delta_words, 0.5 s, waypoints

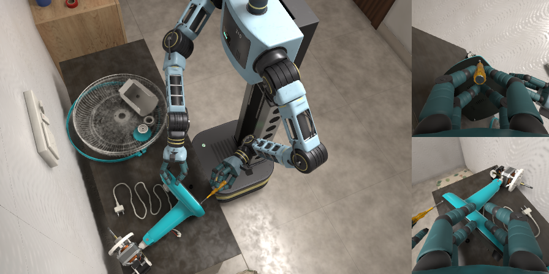R -64 1265 494, -5 70 -71, -100 1 8, 14, tips 19 -15 131, 19 15 131, -19 15 131, -19 -14 131. L 95 1319 497, -67 8 -74, -41 -87 27, 6, tips 18 10 131, 19 -12 131, -19 -5 130, -19 5 130. Camera 2234, 4 88 47, 100 -4 0

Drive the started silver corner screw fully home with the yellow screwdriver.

R left 1 down 4 near 1 tipaway 0 open 1t500500500i500500500m500500500r500493503 L right 1 down 7 near 5 tipnear 17 cw 3 tipright 16 close 6t499477487i502535477m500530478r500469477
